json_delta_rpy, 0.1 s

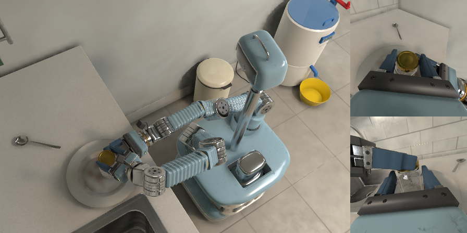R 17 613 995, -9 99 10, 100 9 0, 67. L 13 631 1029, 85 37 -37, 40 -92 -1, 60. Camera -508 706 2098, 43 -29 -85, -53 -85 2

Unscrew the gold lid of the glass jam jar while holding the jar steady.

{"right": {"grip": 0.60}, "left": {"position": {"x": -0.1, "y": 0.3, "z": -0.5}, "rotation": {"roll": 0.1, "pitch": 0.1, "yaw": 1.6}, "grip": 0.49}}
